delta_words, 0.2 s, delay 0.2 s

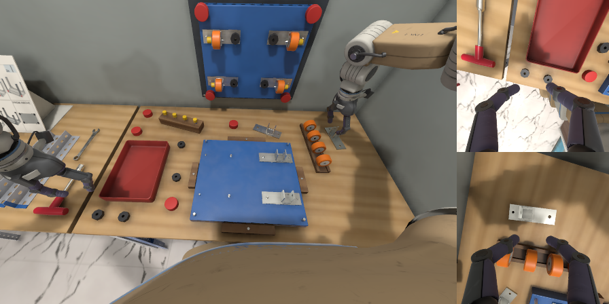R 418 468 460, 24 97 4, 17 -1 -99, 45, tips 0 -31 146, 0 31 147. L -390 401 165, 0 100 0, 97 0 25, 45, tips 0 31 146, 0 -30 146. Base. Camera 555, 0 81 58, 100 0 0

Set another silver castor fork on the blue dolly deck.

R right 38 down 9 away 20 cw 6 tipright 1 close 1t500500500i500500500 L right 0 open 1t500501500i500500500 B500500500
